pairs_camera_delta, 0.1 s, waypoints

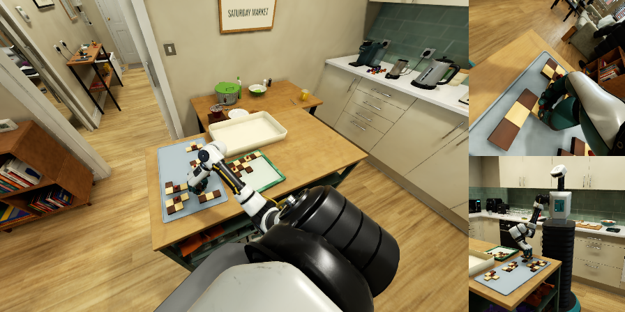R -157 158 714, -1 68 73, -87 35 -33, 4, tips 16 36 124, 24 55 125, 6 55 125, -10 40 61, -21 40 54. Base. Head -44 47. Camera 668, 0 -68 -73

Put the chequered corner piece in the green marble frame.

position x=+0 y=-27 z=-29 rotation rx=+0.1 ry=+0.5 rz=-0.4 grip=-4 thumb thumb_x=+1 thumb_y=+8 thumb_z=-2 index index_x=-1 index_y=-5 index_z=-2 middle middle_x=+0 middle_y=-4 middle_z=-2 ring ring_x=+0 ring_y=+1 ring_z=-3 little little_x=+0 little_y=+0 little_z=-2 | base forward=+0 left=-1 turn_left=+0.0 | head pan=+0.5 tilt=-0.1
